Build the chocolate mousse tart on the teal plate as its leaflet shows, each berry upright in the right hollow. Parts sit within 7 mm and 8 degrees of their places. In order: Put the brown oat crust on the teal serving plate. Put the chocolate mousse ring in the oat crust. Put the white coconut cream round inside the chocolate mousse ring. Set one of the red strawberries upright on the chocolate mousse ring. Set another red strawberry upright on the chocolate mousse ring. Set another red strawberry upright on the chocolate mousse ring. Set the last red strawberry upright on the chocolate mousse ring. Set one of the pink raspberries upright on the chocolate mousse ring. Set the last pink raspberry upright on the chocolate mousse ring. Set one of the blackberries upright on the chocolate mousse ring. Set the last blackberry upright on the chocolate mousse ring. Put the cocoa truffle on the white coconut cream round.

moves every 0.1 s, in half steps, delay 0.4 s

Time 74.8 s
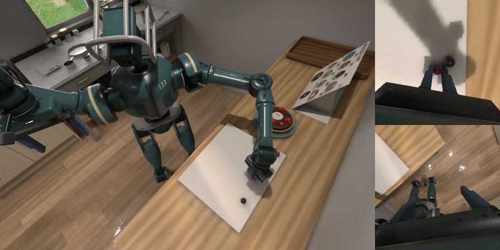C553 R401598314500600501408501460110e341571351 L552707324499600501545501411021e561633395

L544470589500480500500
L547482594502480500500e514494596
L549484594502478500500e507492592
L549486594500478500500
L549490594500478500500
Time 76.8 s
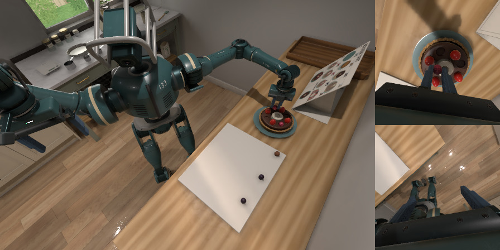C553 R401598314500600501408501460110e341571351 L597687412500600500592500461021e552633471

hold
hold
hold
hold
L500522498
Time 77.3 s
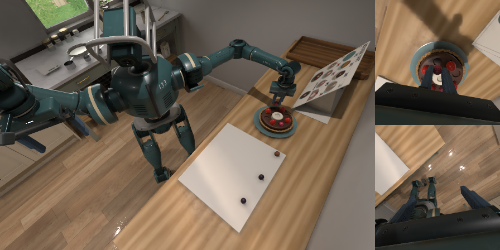C553 R401598314500600501408501460110e341571351 L600687417500600500593500464021e550634473

L501542496
L500550498
L500544498
L498530500
L498516500500500500506
L500506500
hold
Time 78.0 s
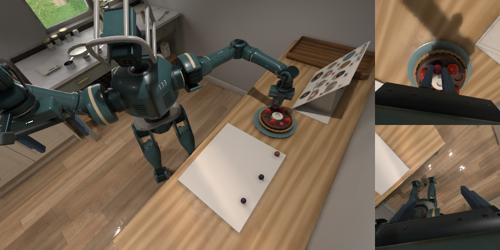C553 R401598314500600501408501460110e341571351 L600694417500600500593500464021e550634473

hold
L500500500
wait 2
L500470500
L497440495e497504503
L487432468500504500500e506504491
L476444439500510500509
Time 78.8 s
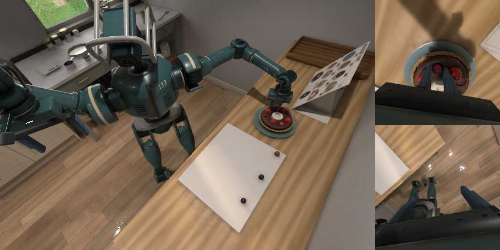C553 R401598314500600501408501460110e341571351 L600699417500600500593500464027e551633472

L467464416500516500500
L460482408500516500500
L459492404500514500500
L461496404500514500500
L461500404500516500500
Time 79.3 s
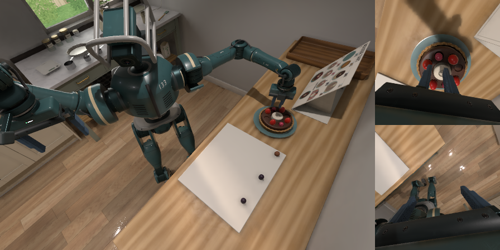C553 R401598314500600501408501460110e341571351 L597686410500600500592500461031e552633470

L459504404500516500500
L459508404500514502500
L461512404498514501500
L461514404498514500500e516488417
L461518404500516500500e513486413
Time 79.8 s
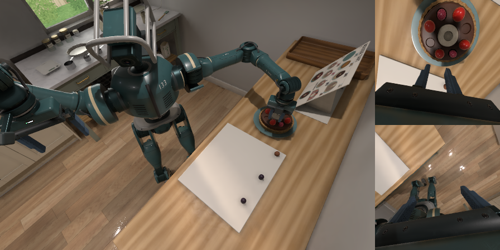C553 R401598314500600501408500460110e341571351 L587684385500600500586500448036e561630455

L461518404500516500500e507490409
L461522406498514500500e502494408
L461522406498514500500e496498406
L461522406498516500500
L460526408500516500500
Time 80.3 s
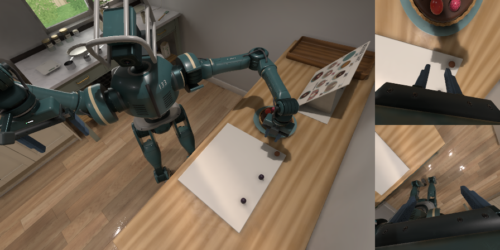C553 R401598314500600501408500460110e341571351 L576687359500600500578500437036e566626433

L463526413500514500500
L470520429498510500500
L478514447498508500500
L488508472
hold
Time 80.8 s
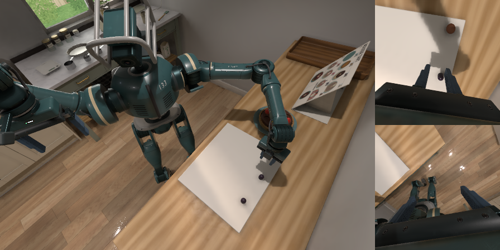C553 R401598314500600501408501460110e341572351 L566694333500600500568500427036e565626408

hold
L502500500
hold
hold
hold
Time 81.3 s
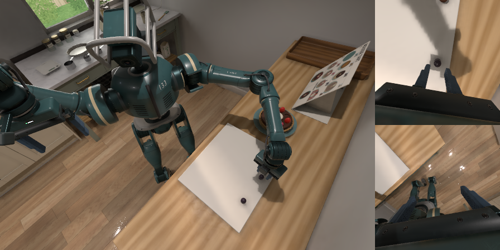C553 R401598314500600501408501460110e341572351 L561697322500600500564500423036e561628396

L500524500
L500548498
L500554498
L500540498500500502500
L500522500
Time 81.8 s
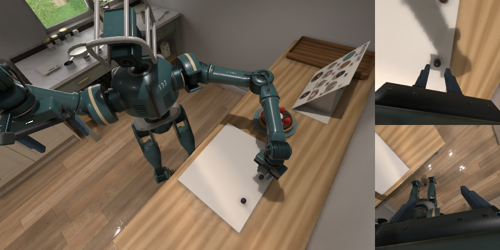C553 R401598314500600501408501460110e341572351 L561697322500600500564499423036e561628396

L502506500500500500500
hold
L500500500500500500483
L500500500
hold
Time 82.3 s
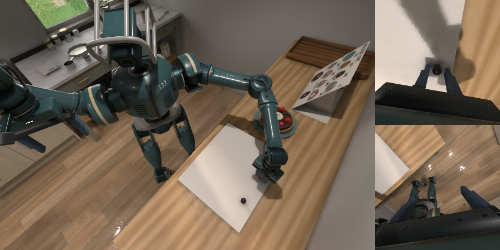C553 R401598314500600501408501460110e341572351 L561708321499600500564500423036e560633394

hold
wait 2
L500466500
L501434506
L509422531500504500500
L518432560500506500500
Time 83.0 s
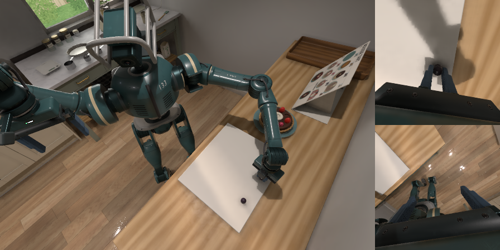C553 R401598314500600501408501460110e341572351 L561708321499600500563500423021e560633394

L529448583500508500500
L532466598500508500500
L532478605502508500500e515490600
L532484605502508500500
L533490603502508500500
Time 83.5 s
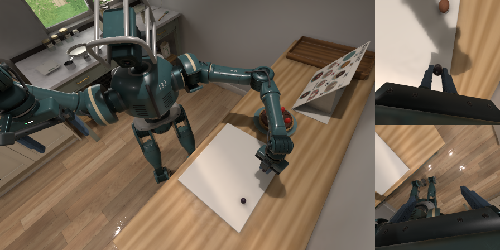C553 R401598314500600501408501460110e341572351 L563693328500600500562500421021e563627402

L534494605502508500500
L534496605500508500500
L534498605500508500500
L534500605502506499500
L532502605502506500500
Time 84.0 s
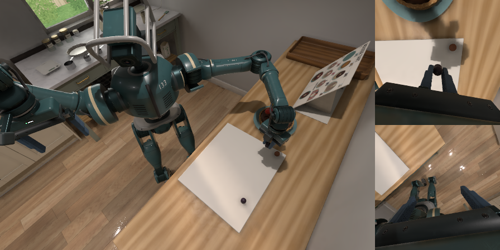C553 R401598314500600501408501460110e341571351 L572687355500600500556500417021e567626430

L533506603502508500500
L531506600500508500500
L525506582500506500500
L518504560502504500500e474514539
L511502531
